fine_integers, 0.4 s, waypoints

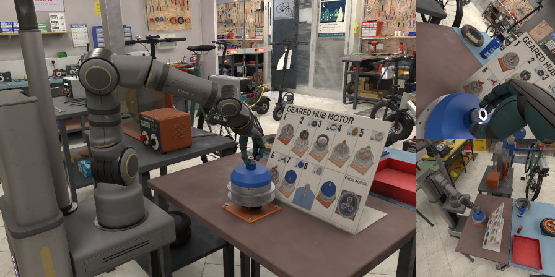R 401 -165 163, -1 1 -100, 99 13 -1, 27, tips 13 20 104, 17 59 105, 3 60 105. Base. Camera -260 -860 520, 57 77 -29, 80 -60 -4
40109,-16524,16280,-20646,-23539,-38,2732,1282,1951,10416,1733,5935,10524,329,5951,10498,0,0,0

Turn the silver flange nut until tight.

40165,-16497,16376,-9470,-29897,-6,2729,1274,1905,10431,1733,5980,10521,327,5932,10491,-2,11,5
